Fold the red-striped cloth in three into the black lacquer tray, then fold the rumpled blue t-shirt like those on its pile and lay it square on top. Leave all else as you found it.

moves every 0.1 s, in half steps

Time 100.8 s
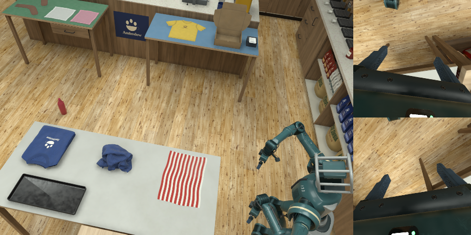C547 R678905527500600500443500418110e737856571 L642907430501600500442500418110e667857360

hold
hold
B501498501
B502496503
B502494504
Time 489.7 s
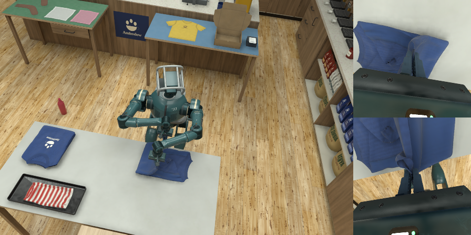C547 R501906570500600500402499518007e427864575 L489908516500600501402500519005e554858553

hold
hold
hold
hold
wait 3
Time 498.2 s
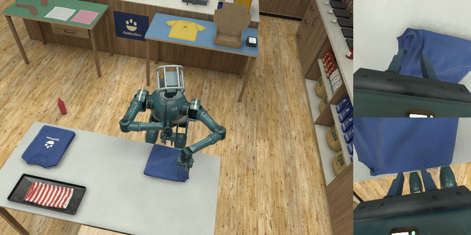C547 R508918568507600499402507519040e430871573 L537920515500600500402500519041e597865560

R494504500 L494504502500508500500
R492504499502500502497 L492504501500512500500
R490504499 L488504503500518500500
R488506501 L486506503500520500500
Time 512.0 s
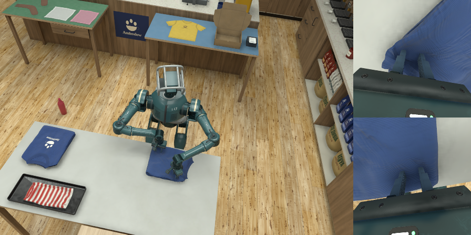C547 R491942569500600500402500518031e416884577 L524944515500600500458500591030e588877554

R483506483500492500500 L494504496500492500500
R483506483500492500497 L496504494502492500500
R483504483500492500500 L496504494502492500500
R481504483500492500500 L496504494500492500500
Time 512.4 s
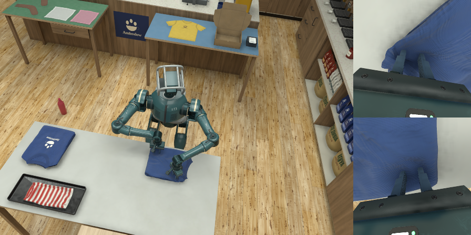C547 R487942565500600501401500511028e414884578 L523944514500600500452500588030e586877554

R480506478500490500500 L496504494500490500500
R478506476500490500500 L497504492500488500500
R476504474500490500500 L497504492500488502500
R476504474500488500503 L497504492500488502500
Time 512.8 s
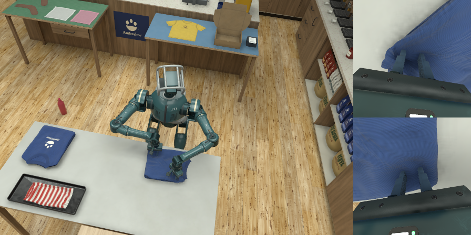C547 R483942560500600501400500503028e411884580 L523944513500600500445500583030e586877553

R476506474500488500500 L497504492500488500500
R476506474498488500500 L494504494500490500500
R476504474498488502500 L494504494500490500500
R476504474500488502500 L496504494500488500500
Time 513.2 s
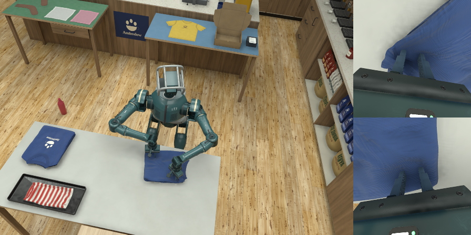C547 R479942556500600500400500495030e408883581 L522944511500600500439500579030e584877553

R478506476500488500500 L498504498500486500500
R480504478500488500500 L498504502500486500500e498492500
R480504478500486500500 L500504504500486500500
R480506478500486500500 L500502504502486500500
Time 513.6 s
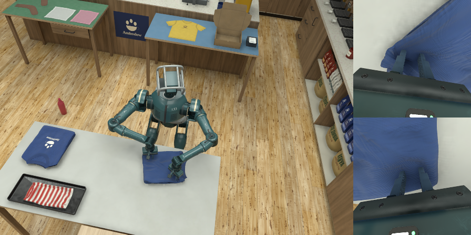C547 R474942551500600501401500484030e407883582 L522944511500600499431500572030e584876553

R480504478498486500500 L500504504502486500500
R480504478498486500500 L498504506500486500500
R480504478500486500500 L500504506500486500500
R480506478500486500500 L500504506500486500500
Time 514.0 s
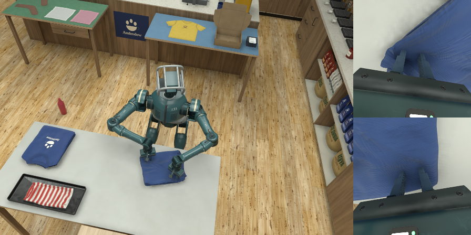C547 R471942547500600500403500475031e405883583 L523944512500600499424500565030e585876553

R482506479500486500500 L497504508502486500500
R482504479500486500500 L497504508502486500500
R482504479500486500500 L497504508502486500500
R482504479500486500500 L497504508500486500500
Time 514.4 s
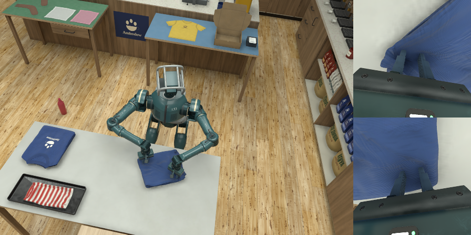C547 R467942542500600501407500464031e405883584 L522944514500600500417500556030e585876553

R483506481498488500500 L495504508500488500500
R487506481498490500500 L495504508502488500500
R487504481500490502500 L495504508502488502500
R487504483500490502500 L495504508500490502500
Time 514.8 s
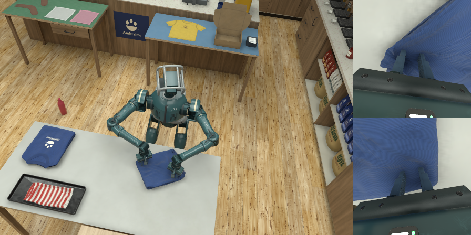C547 R465942539500600500410500457031e405883583 L522944515500600500413500549030e586876554

R487506483500490500500 L495504508500490500500
R487504483500490500500 L495504508502490500500
R489504483500490500500 L496504506502490500500
R489504483500490500500 L498504506502490500500
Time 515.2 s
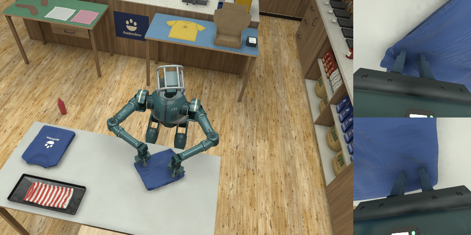C547 R462942535499600501413500450031e405883583 L522944516500600500409500542030e586876554

L498504506
R496506496498496500500 L498504504500498500500
hold
R498504498500500500500
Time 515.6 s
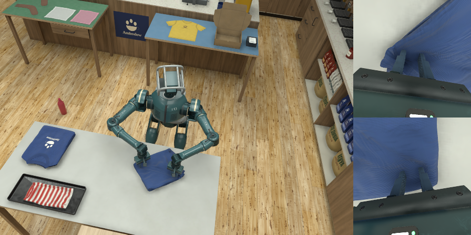C547 R462942535500600500415500448031e405883583 L522944516500600499408500540030e586875554

hold
hold
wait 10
R496506494500494500500 L497504508502494500500
R493506487500488500500 L497504516502488500500
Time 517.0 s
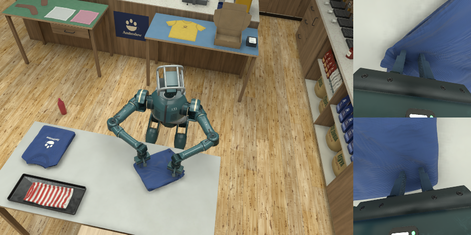C547 R461942534500600500415500447031e405883583 L522944517500600499408500538030e586875554

R491504485500486500500 L496504520502486500500
R491504485500486500500 L497504518500486500500
R491504483500484500500 L497504518500486500500
R489506483500484500500 L496504520502486500500
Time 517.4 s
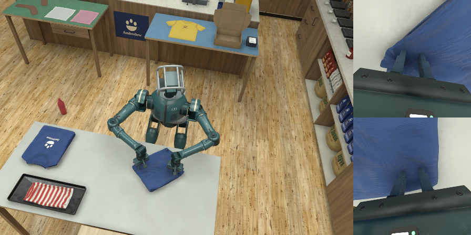C547 R460942532499600501421500439031e406883583 L521944520500600499405500530030e588875554

R491506485500486500500 L496504520502484500500
R493504485500486500500 L494504520502484500500
R493504485498486500500 L494504520500486500500
R493504483498486500500 L494504520500486500500
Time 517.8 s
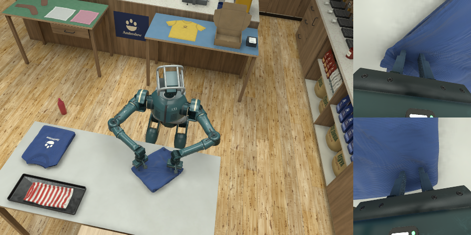C547 R458942528499600500429500430031e407883582 L521944524500600499402500518030e588875555

R493504485500486500500 L496504520502486500500
R495506486500484500500 L496504520502486500500
R495506486500484500500 L494504520502486500500
R497504486500486500500 L492504521502486500500
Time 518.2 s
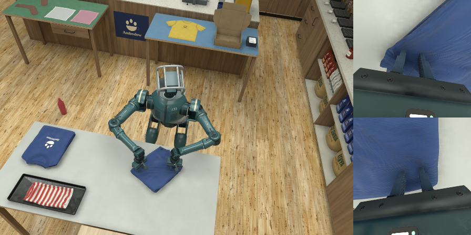C547 R457942526499600500436500423031e408883581 L520944528500600499400500508030e589874555

R497504486500486500500 L492504519502486500500
R497504486500486500500 L492504519502486500500
R497506484500486500500 L492504521502484500500
R497506486500484500500 L492504521500484502500
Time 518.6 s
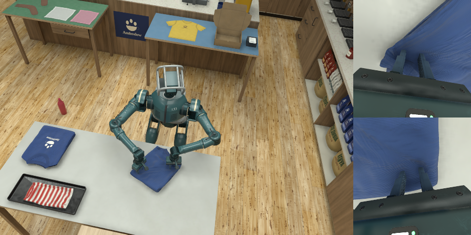C547 R457942522499600500445500416031e410883580 L519944532500600500400500496030e589874555

R501504490500484500500 L494504528500484502500
R502504494500484500500 L493504534502484500500
R504504496500482500500 L493504536502484500500e496494500
R506504498500482498500 L493504538502484500500e496494500
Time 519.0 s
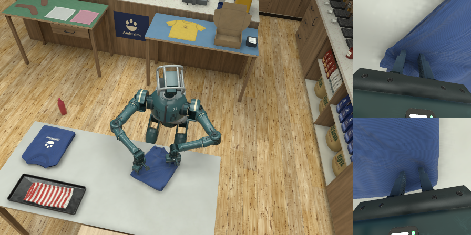C547 R457942521499600500456500410031e411883580 L517943538500600499401500484030e590873555

R508504499500482498500 L493504538502484500500e496494500
R508506501500482500500 L493504538502482500500
R508504501500482500500 L493504538502482500500
R510504501500482500500 L493504536502484500500
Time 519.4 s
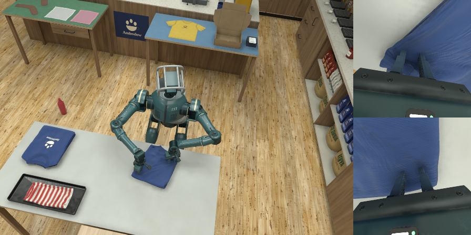C547 R458942521499600500468500405031e412884579 L516943546500600499404500471030e589872555

R510504501500484500500 L494504532502486500500
R508504501500488498500 L494504528502488500500
R508506501500488498500 L492504525500488500500
R508506501500488500500 L492504525500488500500
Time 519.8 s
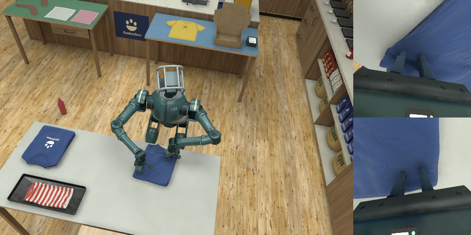C547 R460942521499600500476500403031e412884579 L515943550500600499407500463030e589872555

R510504503500488500500 L494504526502490500500
R508504503500488498500 L494504526502490500500
L495504518
L497504508502498500500
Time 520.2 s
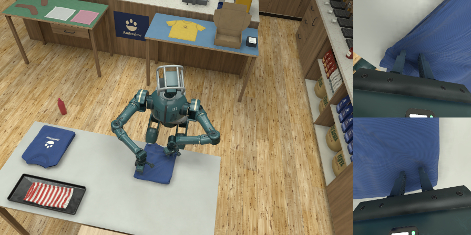C547 R461942521500600499485499401031e413884579 L514943555500600499410500456030e588872555

R504506500502500500500
hold
hold
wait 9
R502504502
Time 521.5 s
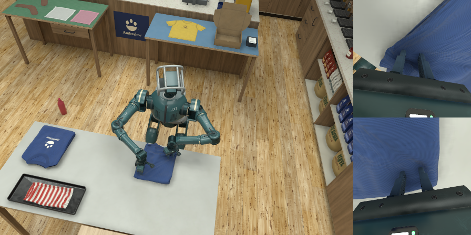C547 R461942521499600500485500401031e413884578 L514943555500600499410500456030e588872555

R502504504 L500504506
R502504506 L499504508
R503504510 L501504514
R505506514 L503504518
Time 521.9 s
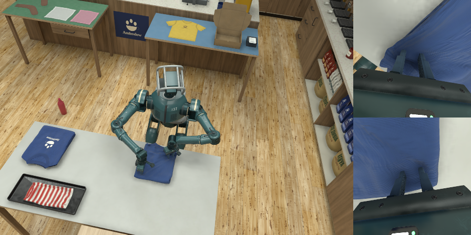C547 R462942522499600500485500401031e413884579 L514943557500600499410500456029e588872555

R505506518500498500500 L502504522500498500500
R504504522 L502504524
R506504525502498498500 L504504526
R506506527 L506504531502498500500
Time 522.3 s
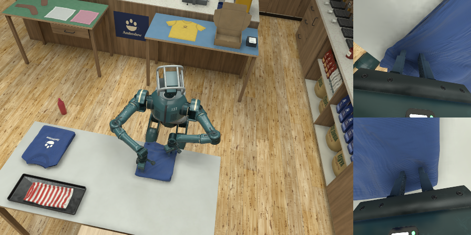C547 R463942527500600499486499401031e410884580 L515943562500600499411499455029e588872555

R506506529502498500500 L506504533
R508504529 L504504532
R508504529 L504504530
R506506529 L506504531502498498500
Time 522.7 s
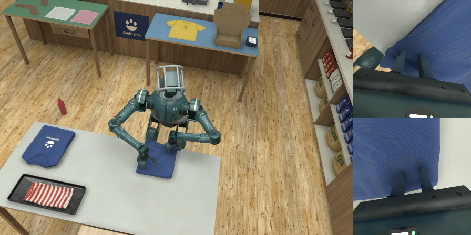C547 R464942533499600499487499401031e408884581 L516943568500600499411499454029e589872555

R506506527502498498500 L506504531
R506504525 L504504526
R506504521502498500500 L502504522
R505506516 L502504520
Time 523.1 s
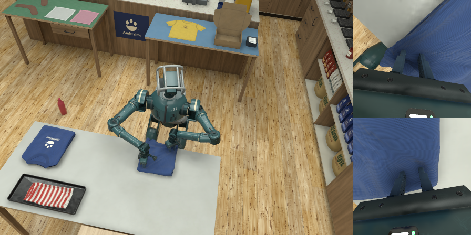C547 R465942537499600499488499401031e406884582 L517943573500600499412500453030e588872555

R503506514 L501504516e498496498
R501504510 L501504512e494494500
L501504508502498500500
L500504504
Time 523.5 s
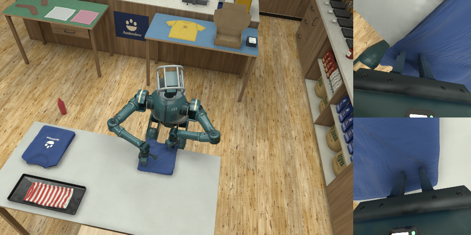C547 R466942538499600499488499401031e406884583 L517943574500600500412500452030e588871555

hold
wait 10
L500500502500502500503
L500494502
L500484502
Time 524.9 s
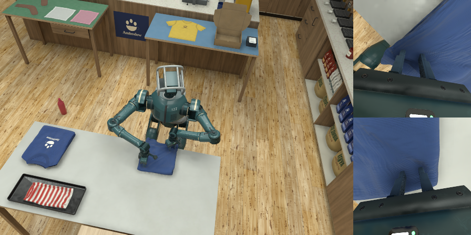C547 R466942538499600499488499401031e406884583 L517943574500600499412500453032e588870555

L500476502
L500472500
L500470498500498500503
L500472498
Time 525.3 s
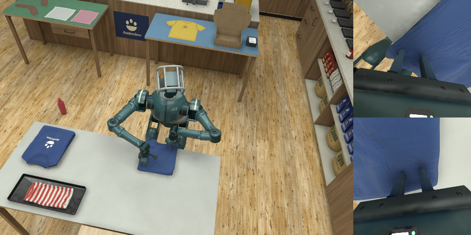C547 R466942538499600499488499401031e406884583 L517937574500600500412500452035e589867556

L502478498
L502482496500502500500
L500486494500504500500
L501486490500508500500
